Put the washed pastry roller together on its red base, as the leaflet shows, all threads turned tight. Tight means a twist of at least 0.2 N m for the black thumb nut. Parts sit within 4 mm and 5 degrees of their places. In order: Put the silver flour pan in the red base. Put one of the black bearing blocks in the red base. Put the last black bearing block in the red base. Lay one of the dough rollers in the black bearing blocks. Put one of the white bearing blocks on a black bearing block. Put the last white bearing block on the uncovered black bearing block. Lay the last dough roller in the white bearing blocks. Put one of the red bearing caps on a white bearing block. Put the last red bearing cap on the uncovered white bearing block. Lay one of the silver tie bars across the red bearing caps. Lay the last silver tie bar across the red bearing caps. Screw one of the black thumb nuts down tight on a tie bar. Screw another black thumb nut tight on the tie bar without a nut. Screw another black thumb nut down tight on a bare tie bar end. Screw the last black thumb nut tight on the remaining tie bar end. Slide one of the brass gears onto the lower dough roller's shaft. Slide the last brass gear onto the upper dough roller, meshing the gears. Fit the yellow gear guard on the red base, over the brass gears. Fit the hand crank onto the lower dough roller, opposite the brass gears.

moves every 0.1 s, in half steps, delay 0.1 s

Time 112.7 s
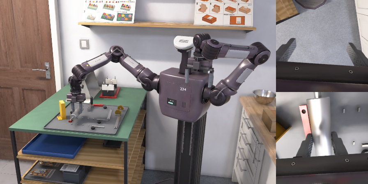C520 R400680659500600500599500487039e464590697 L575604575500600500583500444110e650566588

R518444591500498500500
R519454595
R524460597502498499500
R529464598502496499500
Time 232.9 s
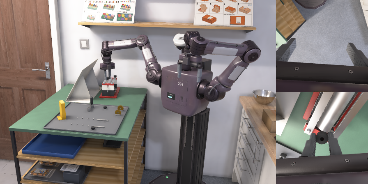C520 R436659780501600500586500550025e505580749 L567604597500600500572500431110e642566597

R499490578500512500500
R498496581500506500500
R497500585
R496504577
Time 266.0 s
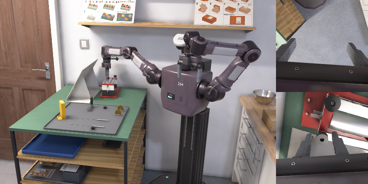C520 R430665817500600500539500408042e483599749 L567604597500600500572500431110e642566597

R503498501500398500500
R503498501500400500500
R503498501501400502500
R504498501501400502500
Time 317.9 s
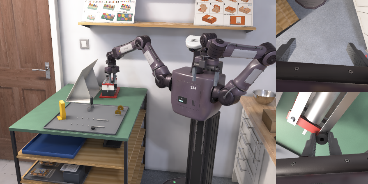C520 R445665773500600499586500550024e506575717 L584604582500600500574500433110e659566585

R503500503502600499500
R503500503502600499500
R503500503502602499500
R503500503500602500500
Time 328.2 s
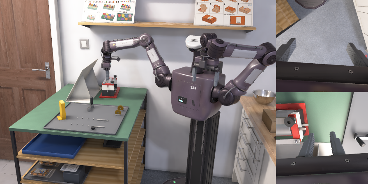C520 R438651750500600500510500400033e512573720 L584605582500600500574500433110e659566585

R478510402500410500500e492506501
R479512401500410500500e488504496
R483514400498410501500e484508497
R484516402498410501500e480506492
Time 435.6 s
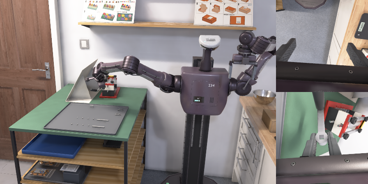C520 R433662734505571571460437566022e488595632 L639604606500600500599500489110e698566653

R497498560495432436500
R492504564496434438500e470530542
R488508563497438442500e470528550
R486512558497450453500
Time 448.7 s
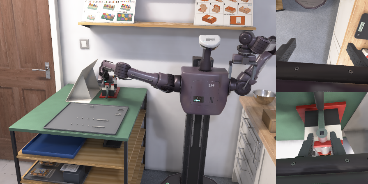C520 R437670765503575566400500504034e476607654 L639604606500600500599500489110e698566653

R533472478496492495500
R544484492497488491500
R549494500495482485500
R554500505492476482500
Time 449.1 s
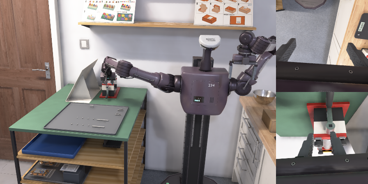C520 R443664759502576565400504498034e478604647 L639604606500600500599500489110e698566653

R558502508492474482500
R556502511492476482500
R556504509492478482500
R554504509495482485500
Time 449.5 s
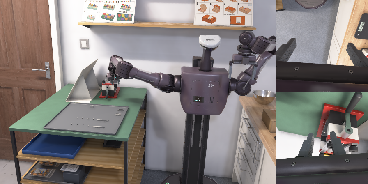C520 R455664760501579561404518478034e478605647 L639604606500600500599500489110e698566653

R547502509497486491500
R536502507498492494500
R525502504
R512500504
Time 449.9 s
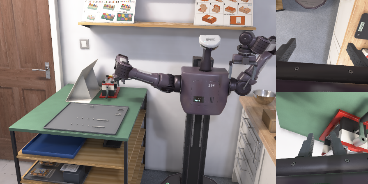C520 R465665762501581558409525467034e477606648 L639604606500600500599500489110e698566653

R505498503
hold
hold
hold
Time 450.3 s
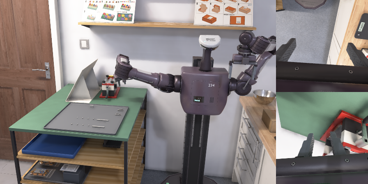C520 R466665762501581559409525467034e477606648 L639604606500600500599500489110e698566653

hold
hold
hold
hold
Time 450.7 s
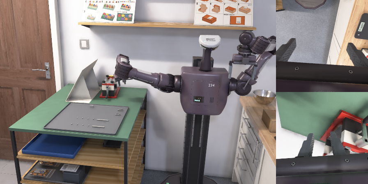C520 R466665762501581559409525467034e477606648 L639604606500600500599500489110e698566653

hold
hold
hold
hold
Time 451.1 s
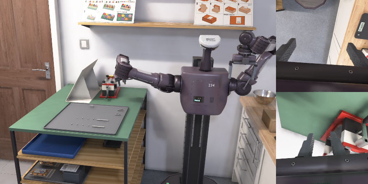C520 R466665762501581559409525467034e477606648 L639604606500600500599500489110e698566653

done
